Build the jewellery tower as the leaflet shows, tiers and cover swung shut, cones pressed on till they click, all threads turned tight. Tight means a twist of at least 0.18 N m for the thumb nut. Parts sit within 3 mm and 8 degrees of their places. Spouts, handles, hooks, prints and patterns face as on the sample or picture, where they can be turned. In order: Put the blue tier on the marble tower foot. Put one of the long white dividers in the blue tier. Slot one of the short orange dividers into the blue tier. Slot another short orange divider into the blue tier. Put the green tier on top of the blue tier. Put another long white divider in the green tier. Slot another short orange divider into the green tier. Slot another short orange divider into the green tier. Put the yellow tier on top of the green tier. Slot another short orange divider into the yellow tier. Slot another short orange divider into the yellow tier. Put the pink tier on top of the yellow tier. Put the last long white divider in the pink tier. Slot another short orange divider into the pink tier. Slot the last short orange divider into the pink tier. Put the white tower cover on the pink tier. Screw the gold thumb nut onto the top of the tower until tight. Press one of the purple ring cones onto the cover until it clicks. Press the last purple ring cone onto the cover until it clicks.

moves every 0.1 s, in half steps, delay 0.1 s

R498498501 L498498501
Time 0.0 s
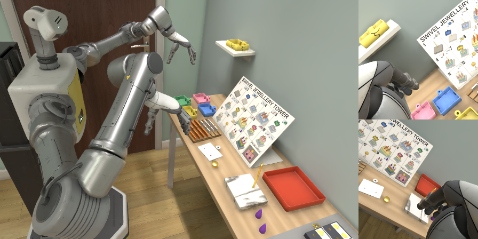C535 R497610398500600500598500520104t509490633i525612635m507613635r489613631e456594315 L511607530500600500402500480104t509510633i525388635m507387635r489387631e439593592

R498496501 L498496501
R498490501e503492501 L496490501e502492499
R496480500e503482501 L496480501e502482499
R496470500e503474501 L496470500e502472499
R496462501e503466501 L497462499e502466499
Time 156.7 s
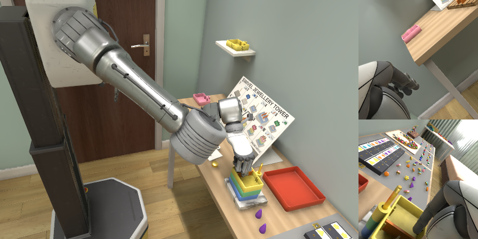C535 R567653396505599487526486404003t516536634i517565635m507547576r489543570e516581355 L436675547511599509405513473104t509510633i525388635m507387635r489387631e329612500

R479462549500474500500m500500502e511484506
R474482564500466500500m500500502e511496517
R472500569500464500500e509510522
R471510572500462500500e510514526
R471514572500462500500e511514528
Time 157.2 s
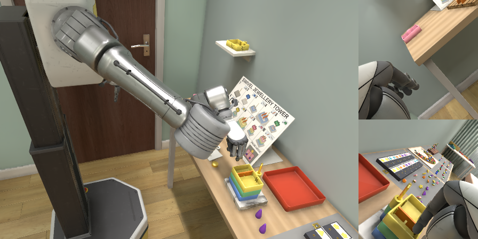C535 R562648411508599488550486415003t516537634i517565635m507547580r489543571e518579357 L435675547511599509405513473104t509510633i525388635m507387635r489387631e330612500

R471514572500462500500e510514530
R470514570500462500500e509514529
R470514570500462500500e509512529
R470514570501462502500e510512530
R472514569501462502500e510508530
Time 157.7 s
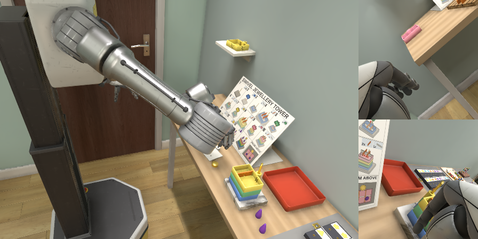C535 R554652430511599491577485438003t516537634i517565635m507547580r489543571e521583365 L435675547511599509405513473104t509510633i525388635m507387635r489387631e329612500

R472514569502464499500e509510533
R471514572502464499500e509510533
R470514570500462500500e509510533
R472514569500462500500e509508533
R472516569503462501500e509506533
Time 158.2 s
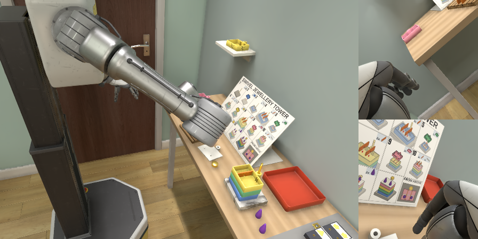C535 R547656449514599495594486468003t516537634i517565635m507547580r489543571e523586375 L436675547511599509405513473104t509510633i525388635m507387635r489387631e329612500

R472516569503462501500e509504533
R470514570500462500500e510502535
R472512569500462500500e508502536
R472514569502462499500e508502536
R472514569503462501500e508500536
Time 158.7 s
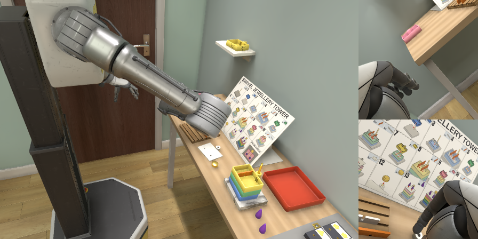C535 R540661469514599500599486503003t516537634i517565635m507547580r489543571e526587385 L435675547511599509405513473104t509510633i525388635m507387635r489387631e329612500

R473514569501462502500e506500536
R473512569500462500500e507498538
R474512564502464499500e506498536
R478510552503472501500
R484506536503480501500
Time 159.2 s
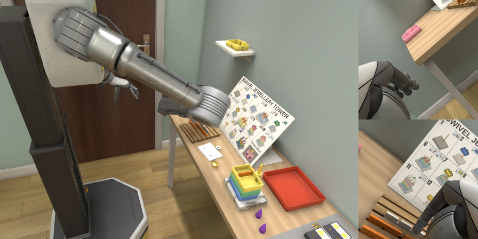C535 R533665487514599504592486535003t516537634i517565635m507547580r489543571e528587396 L435675547511599509405513473104t509510633i525388635m507387635r489387631e329612500

R492502518
R496500506500496500500
hold
hold
hold
R497510497
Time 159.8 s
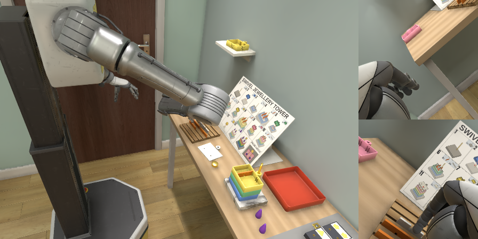C535 R532666491513599505590486542003t516537634i517565635m507547580r489543571e528587398 L435675547511599509405513473104t509510633i525388635m507387635r489387631e329612500

R495520498
R495526498
R497528499e493514505
R497528499e494512507
R499524498e493512505
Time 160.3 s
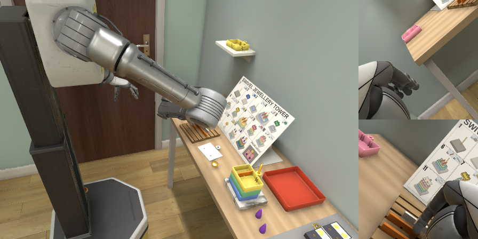C535 R531671490513599505590486542003t516537634i517565635m507547580r489543571e526591399 L435675547511599509405513473104t509510633i525388635m507387635r489387631e329612500

R497514499e494508502
hold
hold
hold
Rt500503500i500498500
Rt501504500i501496500
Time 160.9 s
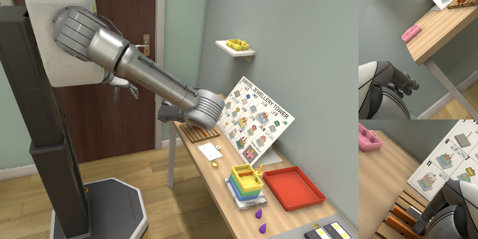C535 R531675490513599505590486542003t516537634i517565635m507547580r489543571e525592400 L435675547511599509405513473104t509510633i525388635m507387635r489387631e329612500

Rt501504500
Rt501504500i501496500
Rt501504500i500496500
hold
Rt500500499i499500500
